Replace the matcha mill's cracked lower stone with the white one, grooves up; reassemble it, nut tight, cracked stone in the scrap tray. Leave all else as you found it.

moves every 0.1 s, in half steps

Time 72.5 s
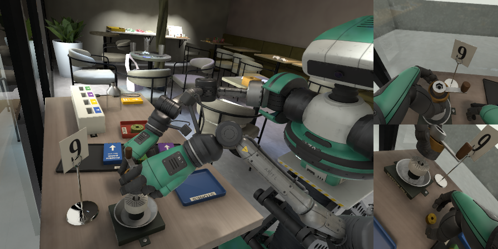C526 R478612383500600500429500430047t515515625i523577625m506576626r490540566l479539560e528566479 L482586351451578540566503575045t516484624i524423626m506423626r490457556l478458551e594586322

R501514501500502500500t500504500i500495500m500494500 L503544500
Rt500504500i500495500m500494500 L503536500
Rt500504500i500495500m500494500 L500520500
Rt500504500i500495500m500494500
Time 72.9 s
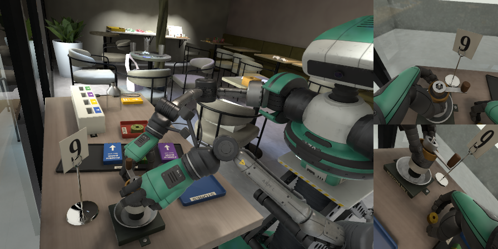C526 R478613383500600500428500430037t515519625i523571625m506570626r490540566l479539560e528567480 L483592351451578540566502575045t516484624i524423626m506423626r490457556l478458551e596590323

Rt500505500i500495500m500494500
Rt500505500i500495500m500494500
Rt500505500i500495500m500494500
Rt500505500i500495500m500494500
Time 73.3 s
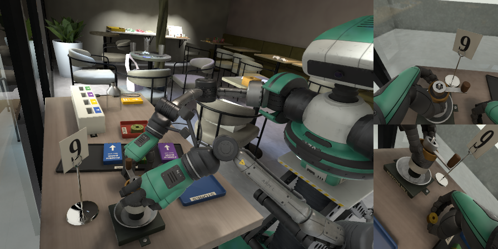C526 R478613383500600500428500430024t515524625i523564625m506562626r490540566l479539560e528567480 L483592351451578540566502575045t516484624i524423626m506423626r490457556l478458551e596590323

Rt500505500i500495500m500494499
Rt500501500i500495500m500499499
Ri500494500
Rt500510498i500497499m500495498r500500499l500500499 L501500501
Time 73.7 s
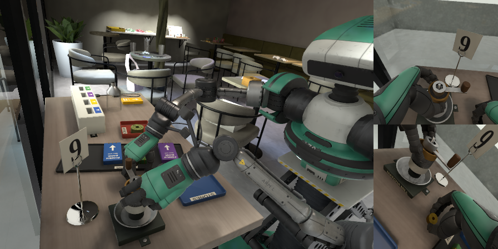C526 R478613383500600500428500430022t515524625i524560626m506561626r490540566l479539560e528567480 L483592351451578540566502575045t516484624i524423626m506423626r490457556l478458551e596590323

Rt501517496i499496498m499491497r500500497l501500497 L501504501
Rt502518495i499496497 L501508501
Rt502517496i499494498m499491497r500500497l501501497 L500508500
Ri499493498r500500497l501501497 L500508500
